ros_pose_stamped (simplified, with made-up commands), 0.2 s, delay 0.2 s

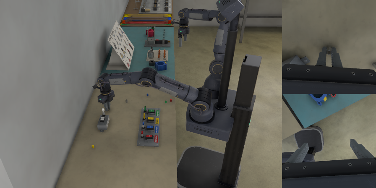R 377 -389 246, 0 0 -100, 0 -100 0, 110. L 653 306 20, 0 0 -100, -22 -98 0, 12. Base. Camera -231 1576 1177, 37 -74 -57, -90 -43 -3
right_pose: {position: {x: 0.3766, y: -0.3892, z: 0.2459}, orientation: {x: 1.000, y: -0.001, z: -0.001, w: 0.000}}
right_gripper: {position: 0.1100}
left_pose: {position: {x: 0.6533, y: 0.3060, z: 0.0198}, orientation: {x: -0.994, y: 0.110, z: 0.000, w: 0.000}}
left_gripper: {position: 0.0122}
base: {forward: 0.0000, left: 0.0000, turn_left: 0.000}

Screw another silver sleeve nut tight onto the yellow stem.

right_pose: {position: {x: 0.3768, y: -0.3891, z: 0.2458}, orientation: {x: 1.000, y: -0.001, z: 0.000, w: 0.001}}
left_pose: {position: {x: 0.6501, y: 0.3062, z: 0.0258}, orientation: {x: -0.998, y: 0.063, z: 0.001, w: 0.001}}
left_gripper: {position: 0.0086}
